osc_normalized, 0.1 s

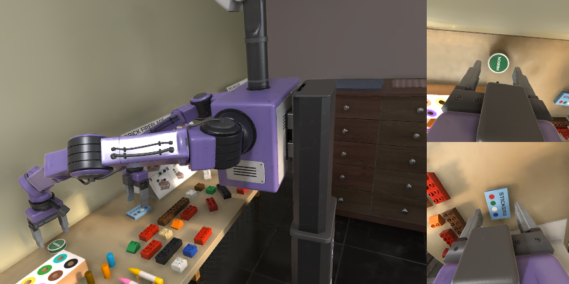R 508 101 52, 3 13 -99, 97 -23 0, 73. L 648 358 53, 14 -3 -99, -18 -98 0, 72. Base. Camera -213 824 624, 43 -83 -36, -90 -42 -10

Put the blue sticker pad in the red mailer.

[0.003, 0.002, -0.048, 0.000, 0.000, 0.000, -0.55, -0.001, -0.003, -0.049, 0.000, 0.000, 0.000, -0.53, 0.000, 0.000, 0.000]
